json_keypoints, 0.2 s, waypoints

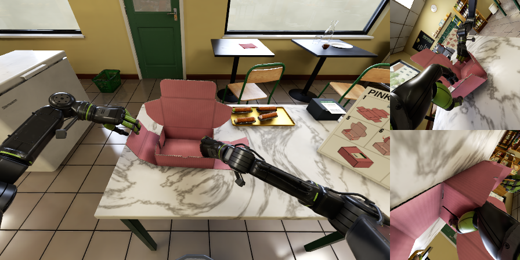R 552 -66 50, 92 -15 -37, 3 95 -32, 0, tips 17 38 124, 17 50 125, 7 45 63, -10 43 56, -22 41 51. L 533 256 126, 20 -41 -89, 8 91 -41, 40, tips 15 -19 124, 23 -73 125, 6 -73 125, -10 -40 64, -22 -39 57. Base. Camera 103 3 548, 73 1 -69, 1 -100 0
{"right": {"points": [441.5, -47.3, 93.8, 551.4, -75.4, 53.2, 552.0, -56.5, 46.7], "thumb": [16.8, 38.0, 124.1], "index": [16.8, 50.3, 125.2], "middle": [6.6, 44.8, 63.1], "ring": [-10.3, 43.0, 56.2], "little": [-21.8, 41.4, 51.0]}, "left": {"points": [508.6, 305.7, 232.4, 535.4, 283.0, 113.8, 530.4, 228.8, 138.0], "thumb": [14.5, -18.9, 124.0], "index": [23.0, -73.5, 125.2], "middle": [6.0, -73.3, 125.1], "ring": [-10.1, -40.2, 63.9], "little": [-21.7, -39.3, 57.3]}, "base": [0.0, 0.0, 0.000]}

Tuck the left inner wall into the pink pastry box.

{"right": {"points": [440.7, -51.3, 79.4, 552.1, -78.8, 43.1, 552.9, -59.9, 36.5], "thumb": [18.5, 67.0, 110.1], "index": [22.9, 22.3, 110.0], "middle": [6.6, 44.6, 63.5], "ring": [-10.7, 42.5, 55.7], "little": [-21.4, 41.4, 50.9]}, "left": {"points": [508.2, 328.3, 252.3, 537.2, 299.5, 135.7, 532.3, 246.9, 162.5], "thumb": [14.5, -18.6, 124.2], "index": [23.1, -74.1, 125.2], "middle": [6.1, -73.6, 125.0], "ring": [-10.1, -40.2, 65.9], "little": [-21.5, -39.4, 58.3]}}
